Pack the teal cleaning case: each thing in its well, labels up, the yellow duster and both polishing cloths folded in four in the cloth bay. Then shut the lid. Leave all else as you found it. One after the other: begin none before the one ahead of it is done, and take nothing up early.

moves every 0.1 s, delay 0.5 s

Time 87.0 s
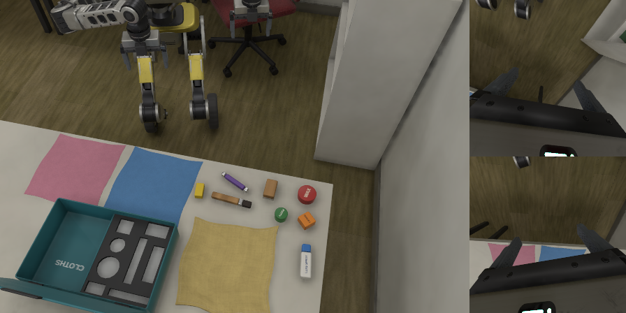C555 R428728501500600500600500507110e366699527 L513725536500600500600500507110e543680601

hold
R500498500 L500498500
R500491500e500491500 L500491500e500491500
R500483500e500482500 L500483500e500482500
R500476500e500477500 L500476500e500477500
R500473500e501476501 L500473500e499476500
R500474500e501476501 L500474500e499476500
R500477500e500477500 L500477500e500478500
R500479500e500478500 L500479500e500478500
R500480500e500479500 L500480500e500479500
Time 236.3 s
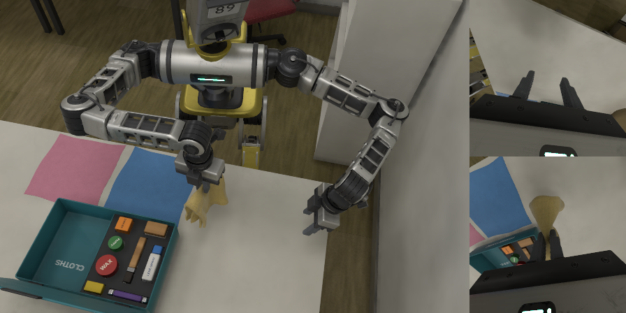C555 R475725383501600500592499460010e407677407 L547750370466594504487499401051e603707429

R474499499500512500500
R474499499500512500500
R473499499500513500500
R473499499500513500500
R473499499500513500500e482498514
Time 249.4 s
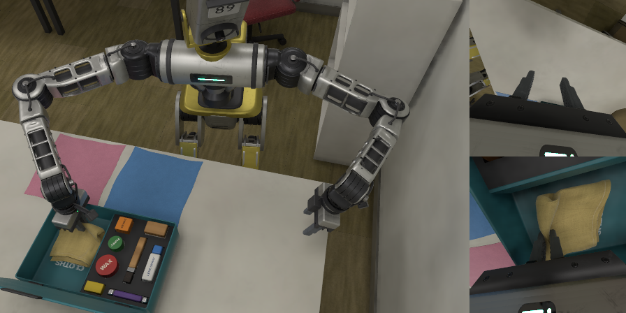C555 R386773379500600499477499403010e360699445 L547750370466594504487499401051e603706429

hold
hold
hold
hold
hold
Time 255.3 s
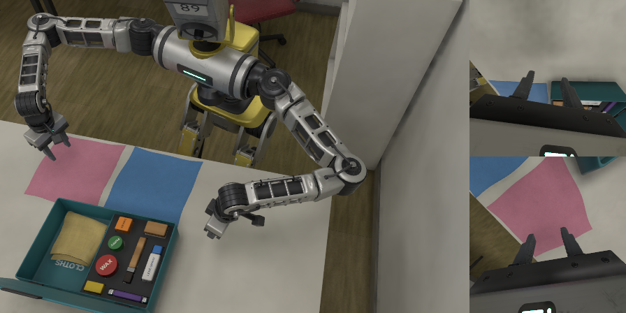C555 R366750431500600500447500415051e356693502 L484752370479597512453501412051e565707381

R533510496500493500500 L482506534497495494500e458505489
R531514497500494500500 L482509533498495495500e457506492
R530517497500494500500 L481513531498495495500e457507494
R527521496500495500500 L480518527499496496500e458512499
R524524496500497500500 L479522523499497497500
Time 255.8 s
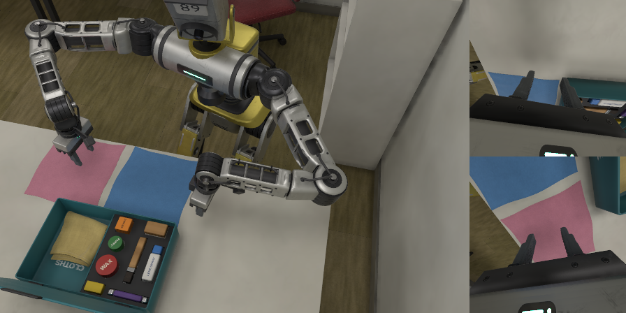C555 R386754429500600500462500408051e357693493 L475755390490599505463501407051e548711374

R519525496 L480525518
R515524497 L481526514500499499500
R511522497 L483525510
R509518498 L486521507
R507512498 L490515504
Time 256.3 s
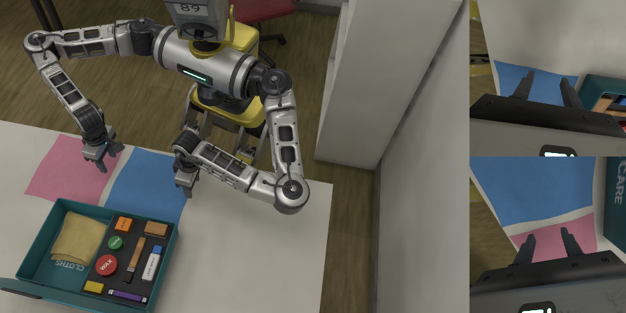C555 R402763427500600500472500404051e358697482 L464762406499600501471500404051e526716372

R505508499 L494510503
R502504499 L497505501
hold
hold
R500504501 L501503500
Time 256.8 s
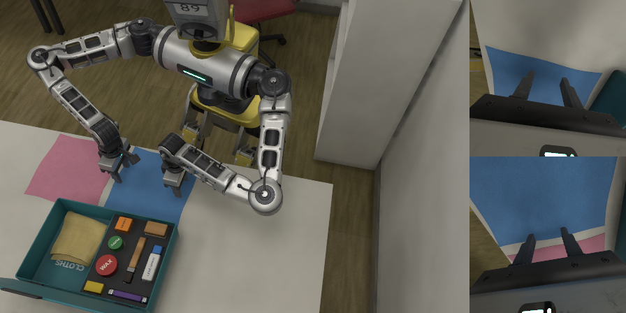C555 R409775426500600500472500404051e361702476 L455774412501600500473500404051e517723375

R500507501500499499500 L501506500
R500507500 L500507500
R500504500 L500505499499500501500
R500503500 L500503499
R500503500 L500503500500500500500
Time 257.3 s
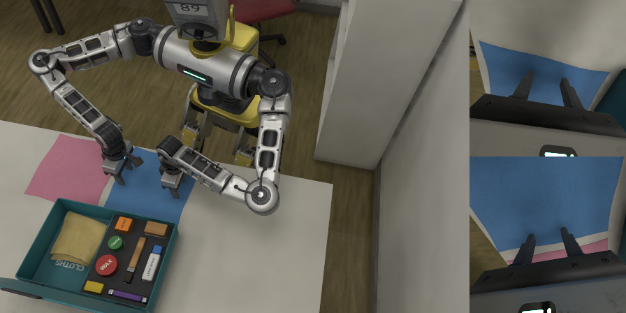C555 R410777425500600500472500404051e361703475 L454777413500600500473500404051e516724376

R500504500 L500503500
R500503500 L500503500
R500502500
L500501500500500500497
R500502500500500500497
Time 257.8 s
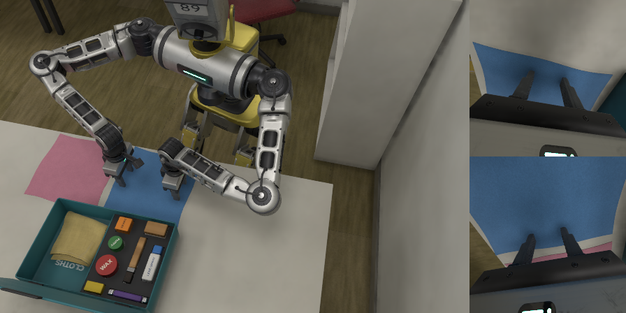C555 R410779425501600500473500404051e361704475 L454779413499600500473499404051e517725376

R500502500500500500496
R500502500500500500509
hold
hold
hold
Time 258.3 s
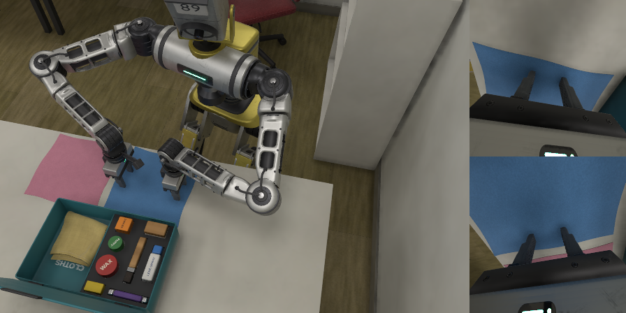C555 R410780425500600500473500404051e361705475 L454780413500600500472500404049e517726376

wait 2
R500502500500500500495 L500501500500500500495
hold
R500502500500500500495 L500501500500500500495
hold
R500502500500500500495 L500501500500500500495
hold
R500502500500500500495 L500501499500500500495
hold
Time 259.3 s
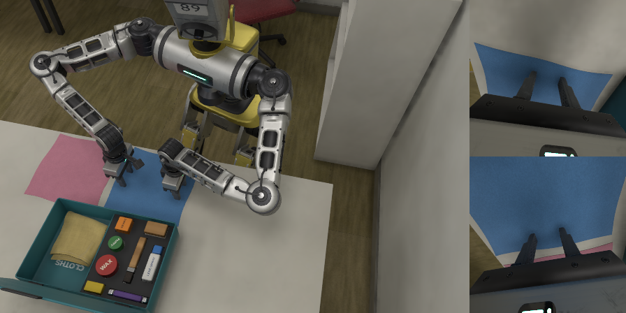C555 R410780425500600500473500404045e361705475 L454780413500600500472500404044e517726376

R500502501500500500495 L500501500500500500495
hold
R500502500500500500495 L500501500500500500495
hold
R500502500500500500495 L500502500500500500495
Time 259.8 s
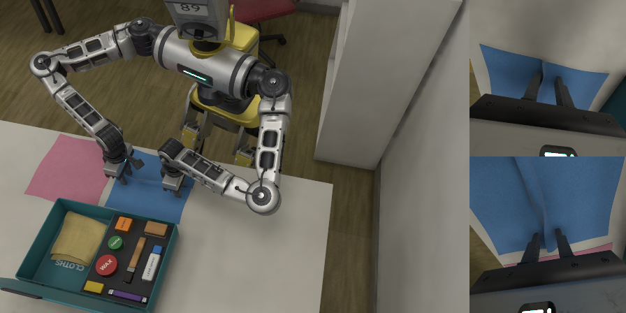C555 R410780425500600500473500404030e361705475 L454780413500600500472500404029e517726376

hold
R500502501500500500495 L500501500500499500495
hold
R500502500500500500497 L500502500500500500497
hold
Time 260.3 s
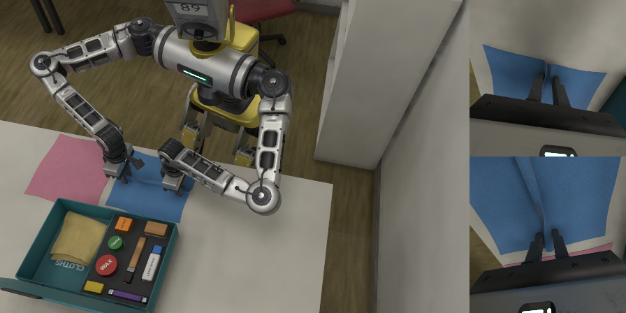C555 R410780425500600500473500404016e361705475 L454780413499600500472500404014e517726376

L500501500500500499497
hold
R499502501500500499497
L500502500500500500504
hold
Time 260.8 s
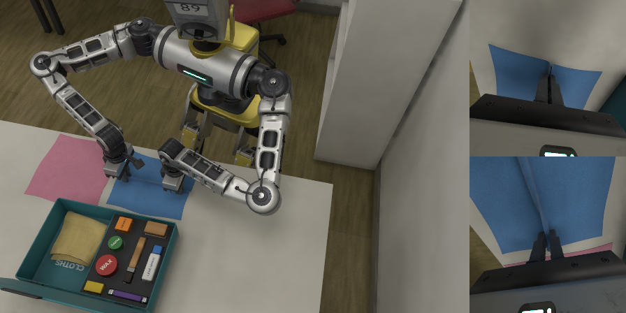C555 R410780425500600500473500404010e361705475 L454780413499600500473499404003e517726376

hold
hold
hold
hold
hold
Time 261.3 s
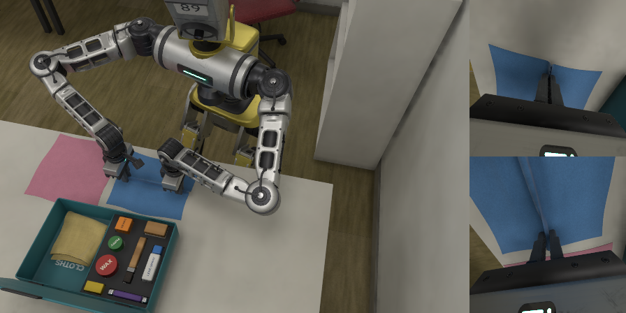C555 R410780425501600499473500404009e361705475 L454780413500600499473499404003e516726376

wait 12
R500499500501500501496 L500498499500500500492
R499495500 L500495499
R499491499 L500491499
R499488499 L500488499
R500486499500501500497e499490500 L500485499
R500484499 L500484499501500500500
R500483498 L500483499
R499483498 L500483498
R499483498 L499483497
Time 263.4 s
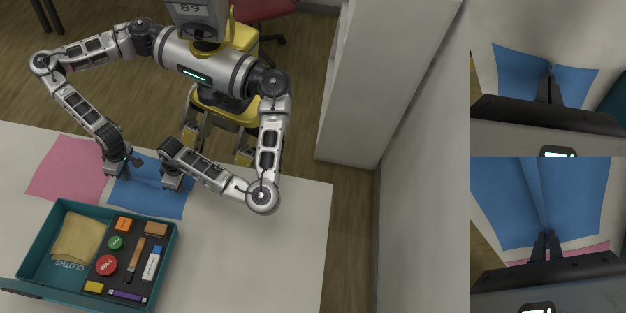C555 R409776425500600500473500404008e361703475 L454776412500600499473499404003e516724376

R499483497 L499484497
R499483496500500501497 L499484496
R499484495 L499484496
R498484494 L499483495
R498484494 L499484494500500499500
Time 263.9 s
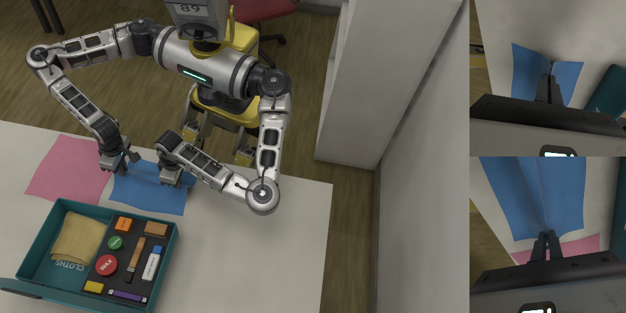C555 R409768424500600501472501404005e360698475 L454767411500600500473500404003e516720374

R498484493 L498485493
R498485493 L498485492e500487497
R498486492 L498485492e501481496
R497486491 L497486491e503478495
R497487490 L497487489e502484497
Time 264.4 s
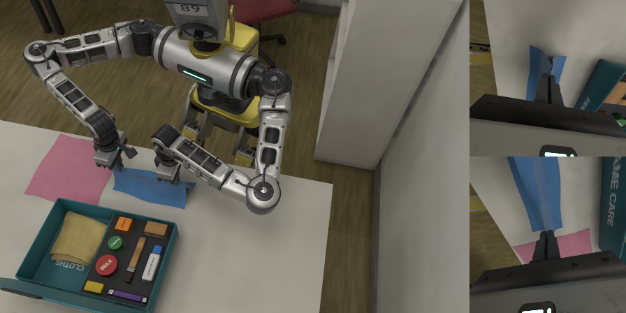C555 R409759422500600500472500404002e361695474 L453759409500600500473500404003e515716373

R497488488 L497488488e502489498
R496490486 L496490487
R495492485 L496492486
R495494485 L496494485
R496496485 L496496484
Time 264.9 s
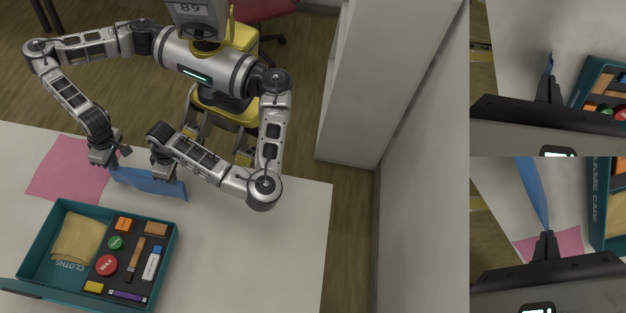C555 R407752418500600501472500404002e362692473 L452752405500600500473500404003e515708371

R495498484 L495498483
R495499483 L495499483
R495500484 L496500484
R496500486 L496500485
R496500488 L496500487
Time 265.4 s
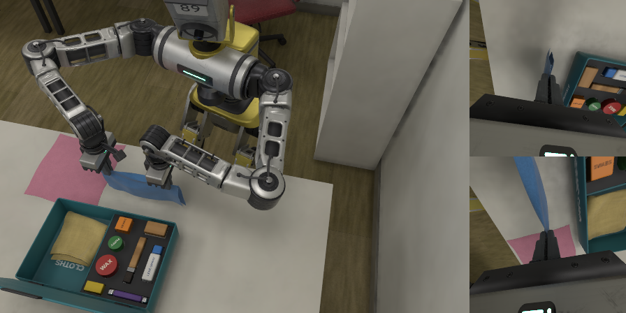C555 R405747409500600501472501404002e364690468 L450747397500600500473501404003e516704371

R497500489 L497500490
R498500492 L498500493
R499500494 L499500494
R499500497
L500500499
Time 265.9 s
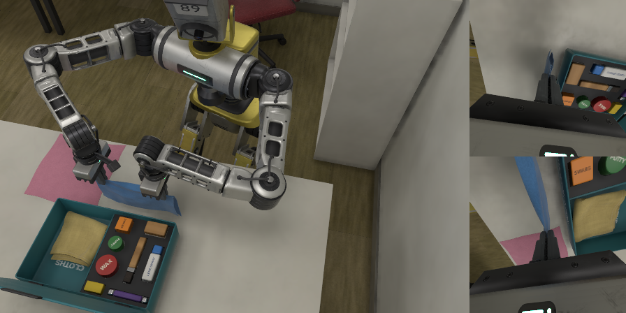C555 R403747401500600501472501404002e366690463 L448747388500600500473501404003e516704371

hold
hold
L500500500
hold
hold
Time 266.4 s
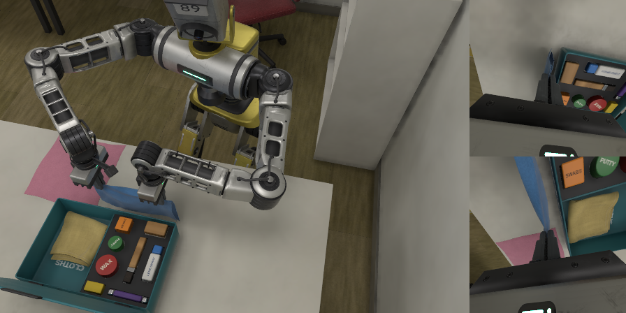C555 R402747399499600501472500404002e367690461 L447747386500600500473500404003e516704371

hold
hold
R500502502 L501502502
R501504504e499498502 L501504505
R502506507 L502506507
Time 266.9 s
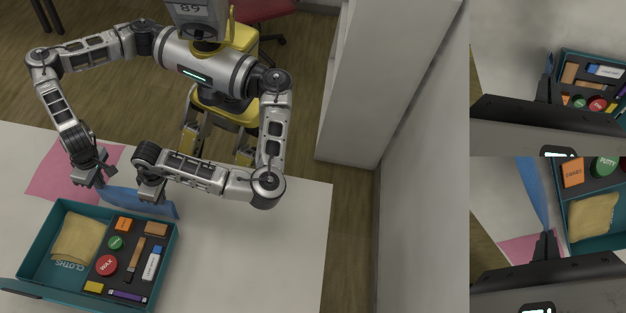C555 R402747399499600501472500404002e367690462 L447747386500600500473500404003e516704371

R502507509499500500500 L502508509
R503509510 L503509510499501501500
R503510511 L503510511
R503510512499499500500 L504510511499500500500
R503511512 L503511512
R503511512499500500500 L503511512499500500500
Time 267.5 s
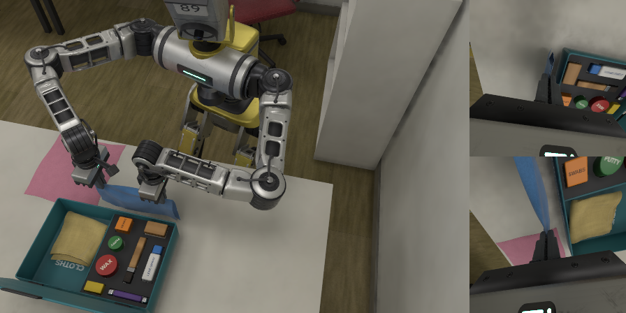C555 R403749401499600500472500404002e366690463 L447748388500600500473500404003e516705371

R503511512499500500500 L504511512499500501500
R503511512498500500500 L504511512499500501500
R503511511 L503511512499500500500
R503511511499500501500 L503511511498500500500
R503511511498500501500 L503511511498500500500
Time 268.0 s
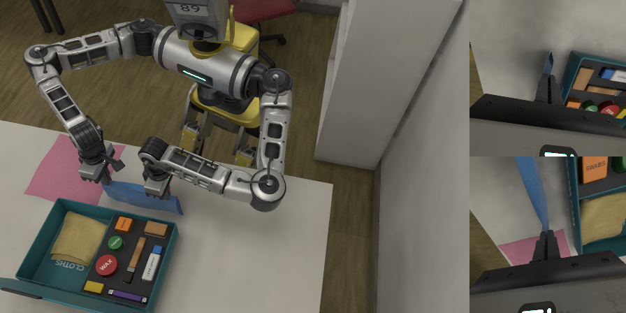C555 R404754407500600498473498404002e364693468 L449754394500600498472498404003e517708371

R503511512 L504511512498500501500
R503511512499500500500 L503511512
R504511512498500500500 L503511511498500500500
R503511512498500501500 L503511511498500500500
R503511512498500501500 L504510512498500501500
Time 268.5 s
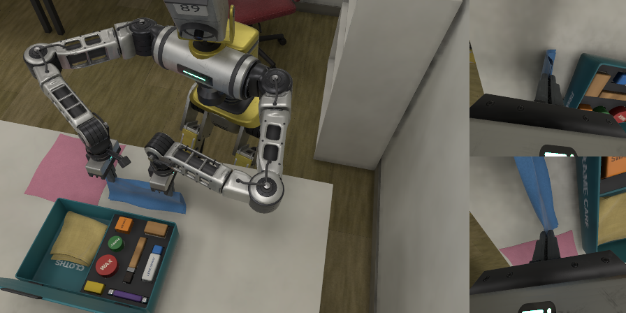C555 R406760413499600496473495404002e362695472 L451760400499600495472495404003e516712372

R503510511 L504510512498500501500
R503510512498500500500 L504510512
R503510512498500501500 L504511512498500500500
R503510512498500501500 L503510512
R503510512498500501500 L503510512498500501500
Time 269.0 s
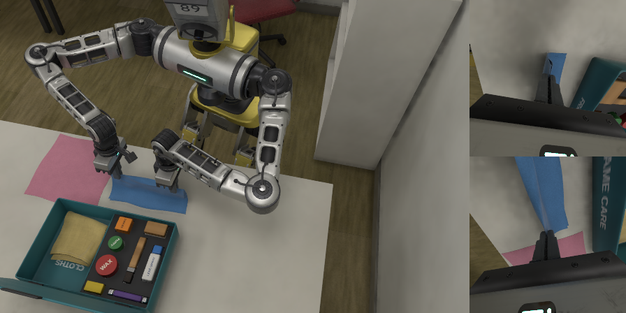C555 R408766419498600492473492404002e360698476 L452766407498600492472492404003e515715373

R503510513497500501500 L504510513498500501500
R504509513 L504509513497500501500
R504508513498500500500e498502507 L504508513e491503504
R503507513498500500500 L504507513498500500500
R503506513 L504506513
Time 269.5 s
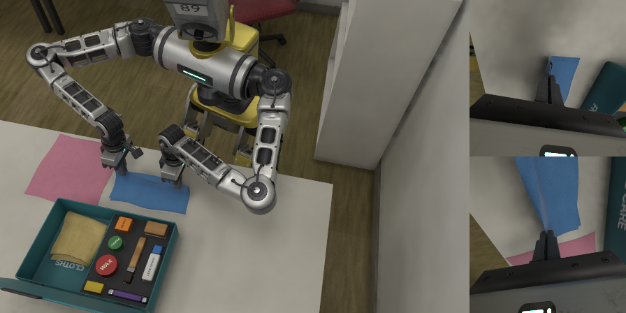C555 R410771426497599489473488404002e359701480 L454771413497599489473488405003e513719374

R503505513499500501500 L504505512499500500500
R503504511 L504504511499500500500
R503503509 L503503510
R502502507 L502502507
R501502506499500500500 L502501505
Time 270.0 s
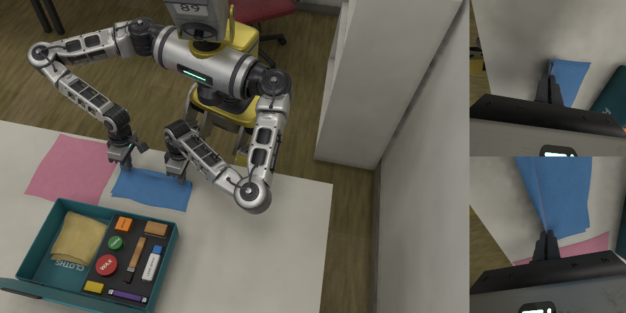C555 R411776432496599485473484405002e358703484 L456776420495599485473484405003e509722376

L501501503
L500501501499500500500
hold
hold
L501499499499500500500
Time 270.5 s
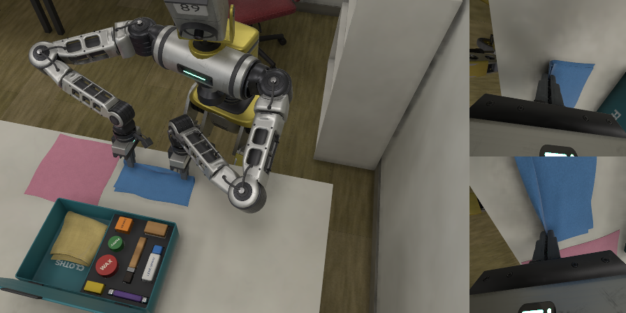C555 R413777437495599484474483405002e358705486 L458777425495599484473483405003e506724378

R499501501499500501500 L501499499498500501500
R499500501498500501500 L502499499498500501500
R499500501498500501500 L502500500498500500500
R498501501498501501500 L502500499497499500500
R498501501498501501500 L502500499
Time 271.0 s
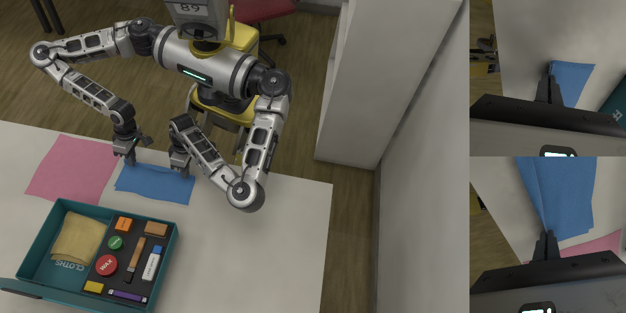C555 R413777438495598483474482405002e358705487 L458777425495598483473482405003e505724378

hold
R498500500
hold
hold
R498500500500500500532 L502500500499500499531
